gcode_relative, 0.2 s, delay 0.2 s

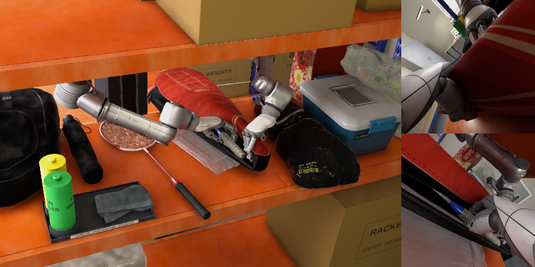R 645 -138 44, 28 29 -91, 28 89 37, 18, tips 21 64 129, 24 98 136, 5 98 137, -11 99 131. L 769 -110 50, 17 -16 -97, 5 99 -16, 24, tips 12 -11 134, 25 -51 134, 7 -53 136, -11 -81 132. Base. Camera 1612 -1269 1064, -57 61 -55, 70 71 5

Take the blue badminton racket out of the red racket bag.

T1 G91 G1 X-2.2 Y-5.1 Z3.9 A0.0 B-0.8 C-0.8 S3.1
T2 G91 G1 X0.0 Y0.0 Z0.0 A0.0 B0.0 C0.0 S9.5
